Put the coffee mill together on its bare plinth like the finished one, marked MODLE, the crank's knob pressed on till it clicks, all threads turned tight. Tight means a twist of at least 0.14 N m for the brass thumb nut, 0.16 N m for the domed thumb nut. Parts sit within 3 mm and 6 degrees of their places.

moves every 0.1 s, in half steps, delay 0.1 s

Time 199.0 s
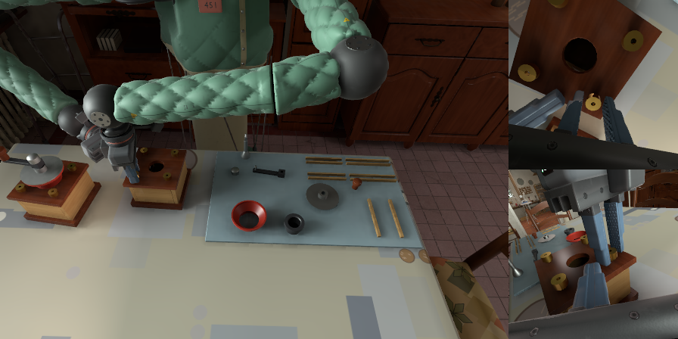C549 R426655386582519446446500416000e286585472 L429656376500600500532500405028e553580385

L500498502500392500500e494512500
L500498502500392500500
L502498502500390500500e494508500
L502498502500392500500
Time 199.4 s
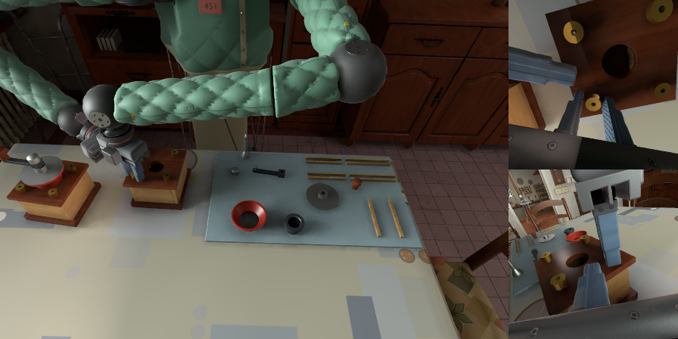C549 R426655386582519446446500416000e286586473 L429656376500600500591500460028e553582385

R498518504 L502496500500390500500
L502498502500392502500e496514500
Re501496488 L500498502500392502500
L500496502500392500500
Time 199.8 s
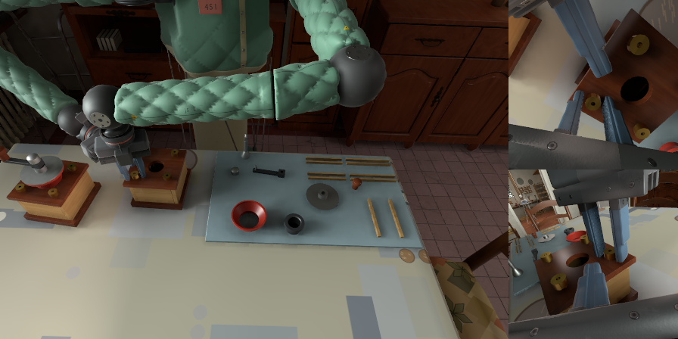C549 R426655386582519446446500416000e286587474 L429656376500600500591500540028e554584385

L500496502500392500500
L502502502500398500500
L502498502500434500500
hold
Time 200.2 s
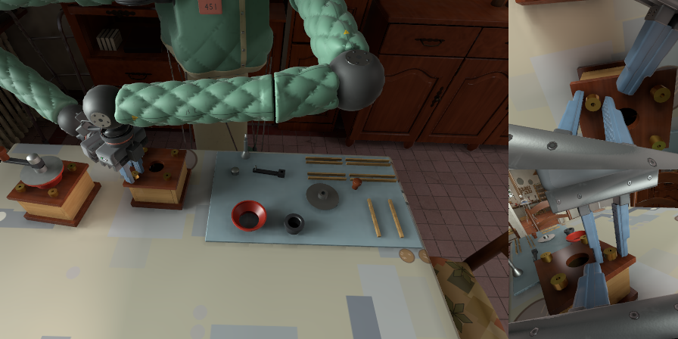C549 R426655386582519446446500416000e286586473 L429656376500600500535500594028e554587386

hold
hold
L500498502500546500481
L502498502500592500500e490486497
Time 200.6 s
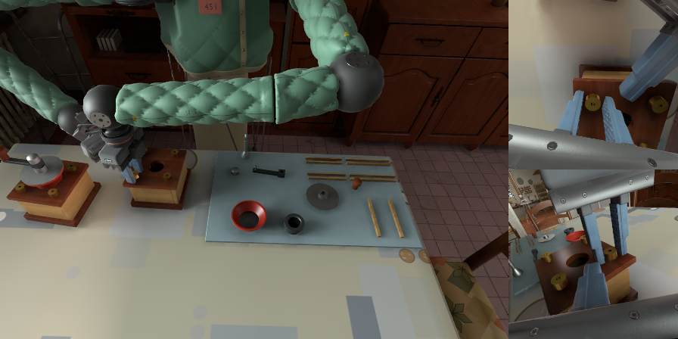C549 R426655386582519446446499416000e286586473 L429656376500600500525500597028e554588386

L502498500498608500500
L502496502498608500500
L502496502500608500500e496494500
Re503498488 L502496500500604500500
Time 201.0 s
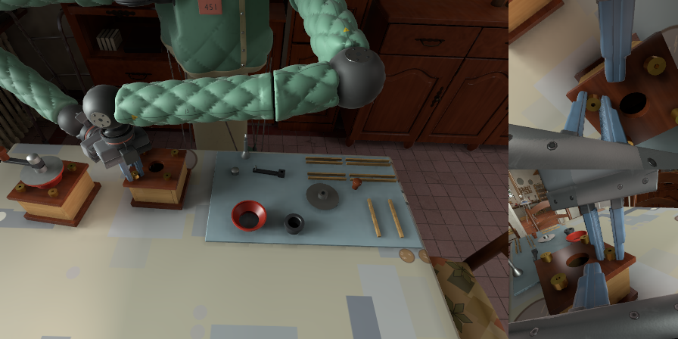C549 R426655386582519446446500416000e286586473 L429656376500600500584500554019e554585386

L502496500500580500500
L502496500500552500500e490492497
R498520502e501500490 L502496500500540500500
Re499490484 L502496500500536500500
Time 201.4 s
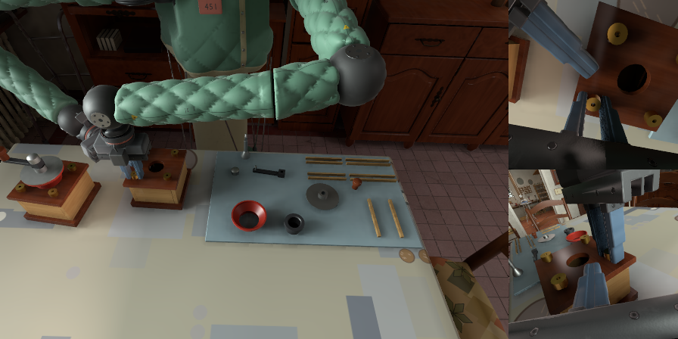C549 R426655386582519446446500416000e286587474 L429656376500600500600500497019e553583385

R498518502 L502496500500536500500
L502496500498536500500
L502496500498536500500
L500496500500538500500
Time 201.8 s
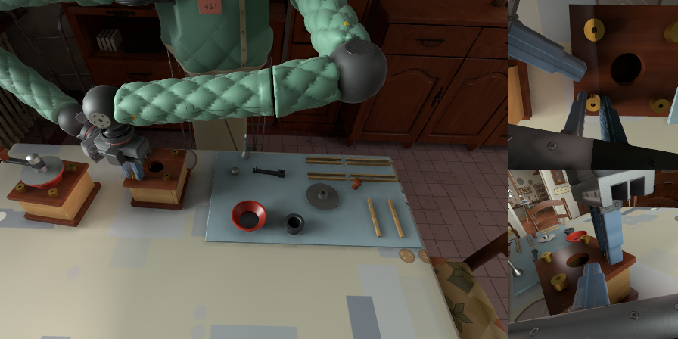C549 R426655386582519446446500416000e286586473 L429656376500600500595500470019e553581385

L500496502500536500500
L500496502500536502500
L502496500500538502500
L502496502500538500500
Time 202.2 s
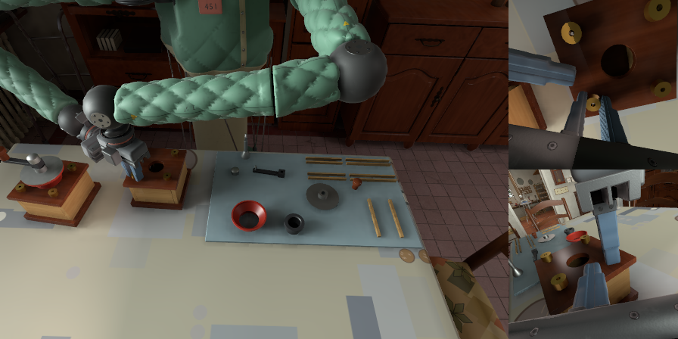C549 R426655386582519446446500416000e286586473 L429656376500600500584500446019e553581385

L502496502498536500500
L500496502498536500500
L500496502500536500500e494498500
Re500500492 L502496502500536500500
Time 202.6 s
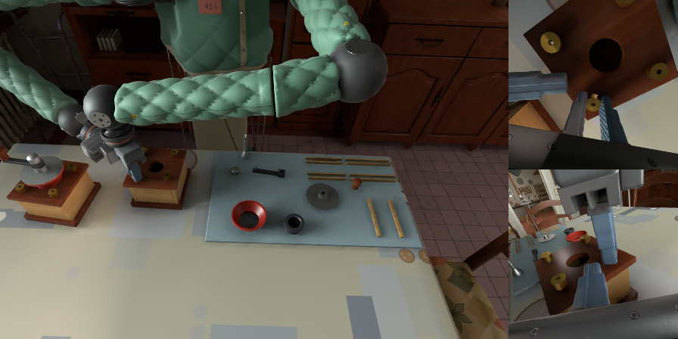C549 R426655386582519446446500416000e286586473 L429656376500600500566500425019e553581385

L502496502500536500500e496498500
Re500506496 L502498502500536500500
R498520502 L502498502500558500500e492494500
Re500508496 L500498502500588500500
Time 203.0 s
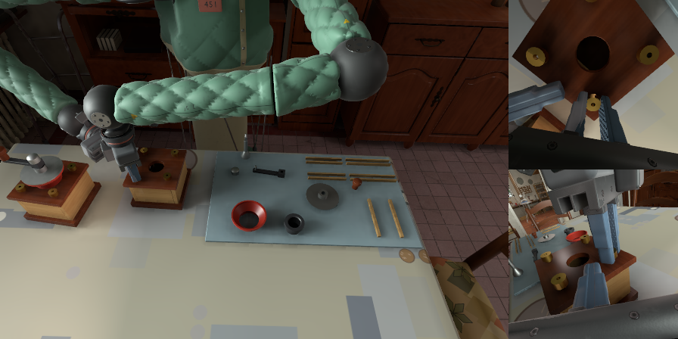C549 R426655386582519446446500416000e286585472 L429656376500600500543500410018e553580385

R496518502 L502498502500584500500e492494498
Re501492484 L500498502500478500500
Le496506502
Re506478468
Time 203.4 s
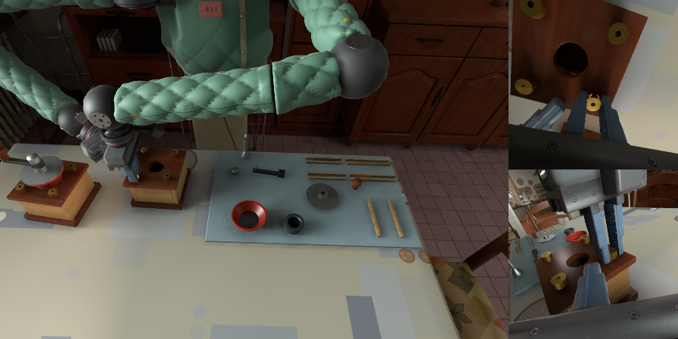C549 R426655386582519446446500416000e286586474 L429656376500600500511500401018e553579385

hold
R498518504
L500498502500500500500
L502498502500514500500
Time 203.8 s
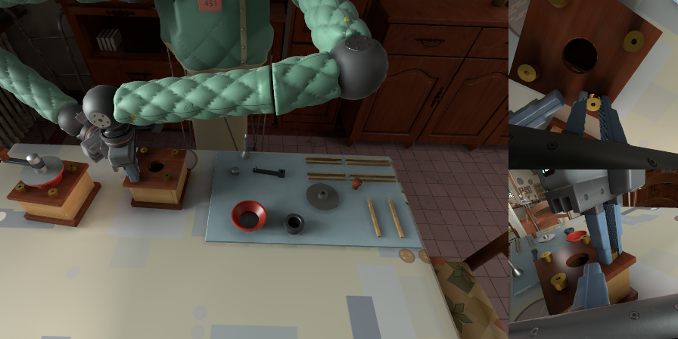C549 R426655386582519446446500416000e286584471 L429656376500600500522500402018e553579385

R498520502 L502498502500526500500
L502498502500532500500
L502498502500532500500
L502498502500520500500
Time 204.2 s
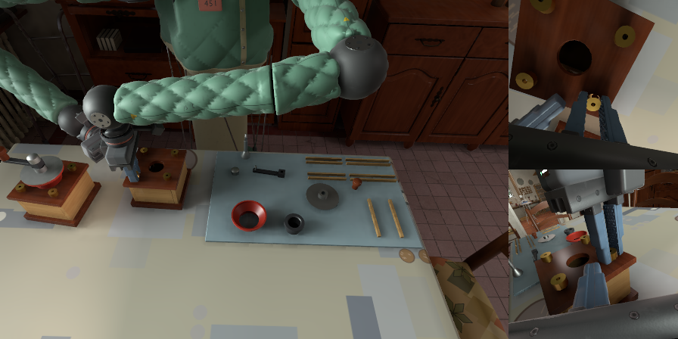C549 R426655386582519446446500416000e286583471 L429656376500600500506500400018e553579385

hold
hold
L502498502500508500500
L502498502500516500500
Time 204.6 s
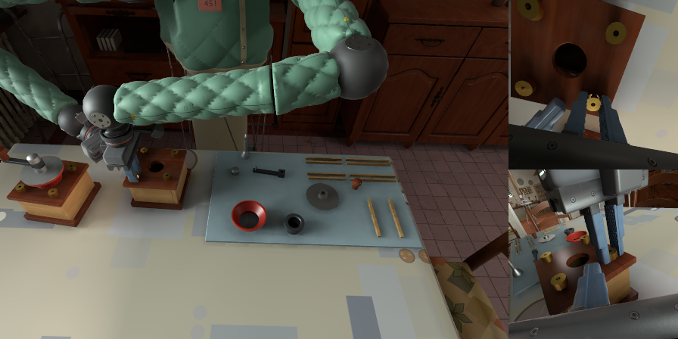C549 R426655386582518446446500416000e286583471 L429656376500600500498500400018e553579385

L502498502500520500500
L502498502500520500500
hold
hold
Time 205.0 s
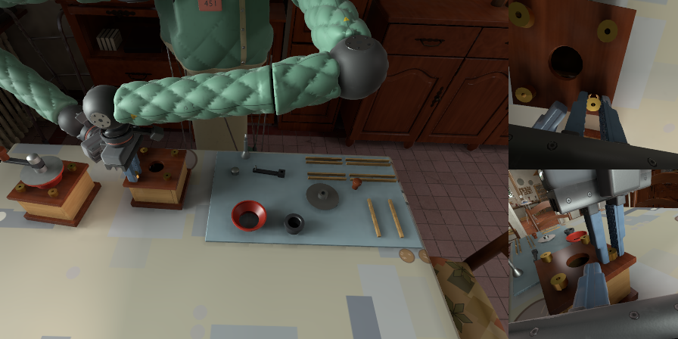C549 R426655386582518446446500416000e286583471 L429656376500600500486500401018e553579385

hold
L502498502500510500500e496498500
Re500500492 L502498502500518500500e494496500
L502498502500520500500
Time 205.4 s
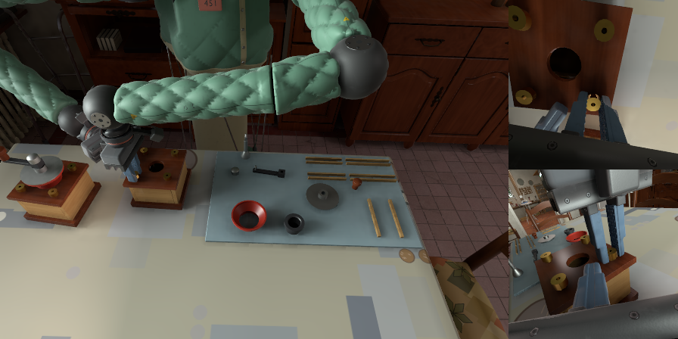C549 R426655386582518446446500416000e286583470 L429656376500600500483500402018e553579385

R496518504 L500498502500520500500
hold
R498518502 L502498502500506500500
hold
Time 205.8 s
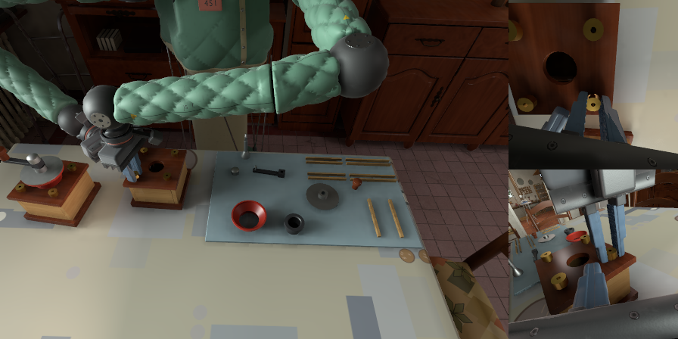C549 R426655386582519446446500416000e286584471 L429656376500600500472500404018e553578385

hold
L502498502500502500513
hold
hold
hold
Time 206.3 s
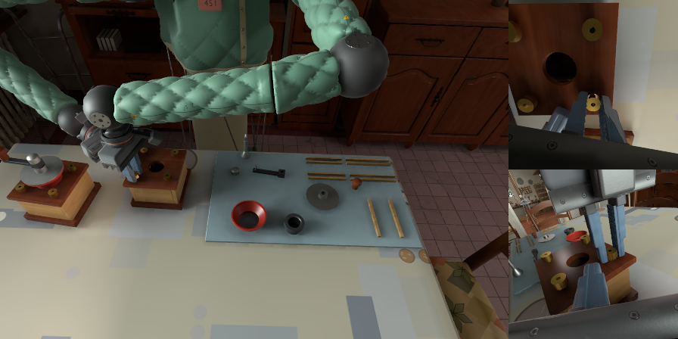C549 R426655386582519446446500416000e286584471 L429656376500600500471500404026e553578385

L500496502500494500500
L500488502498456500500
L500478502498416502500e500500500
L502474502500398502500e500498500
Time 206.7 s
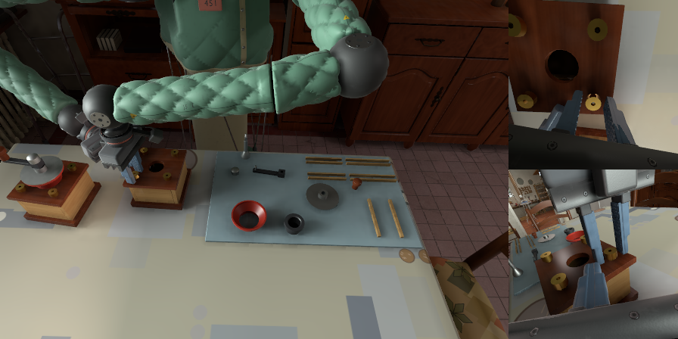C549 R426655386582519446446500416000e286584471 L429655376500600500484500401031e553578385

L504476502502394500500e502500500
L518486501500396500500e508500500
Re500500492 L534494500500396500500
L554496499500396500500
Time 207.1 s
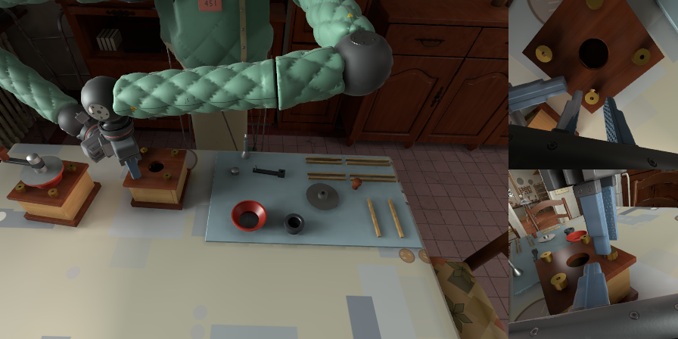C549 R426655386582519446446500416000e286585472 L430651376500600500559500419031e555577385

L570494494500394500500
L572500498502396502500
L562498497500396502500
L540502498500396500500
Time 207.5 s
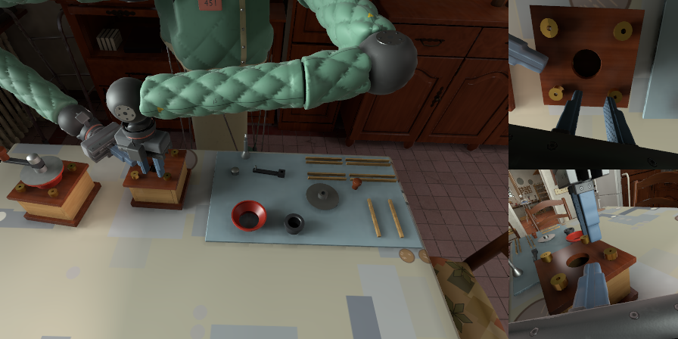C549 R426655386582519446446500416000e286584471 L444651375499600500599501485031e569578388

L518506501502396500500e514518505
L506510502502396500500e498514500
Re501498488 L502514502500396500500
L502516502500396500500
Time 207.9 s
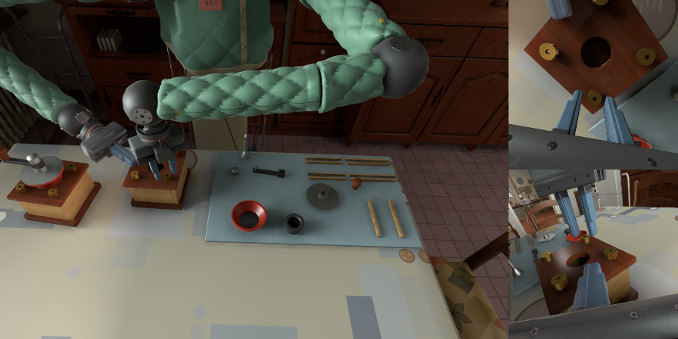C549 R426655386582519446446500416000e286584472 L449653375499600500580501560031e574581389

L502514500500404500500
L502512502500440500500
R496520504 L502500502500480500500
R496520504
